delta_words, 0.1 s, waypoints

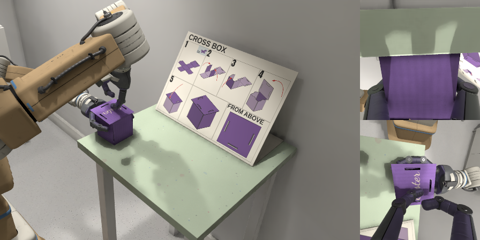R -171 550 896, -19 96 18, -72 -26 64, 0, tips 0 0 147, 0 11 108. L -156 598 868, 75 0 -66, 66 1 75, 82, tips 0 52 146, 0 -47 147. Base. Camera 1454, 4 55 83, 100 -7 0

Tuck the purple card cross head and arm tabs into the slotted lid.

R right 0 open 1t500500500i500501500 L right 0 open 3t500499500i500495498 B500501500
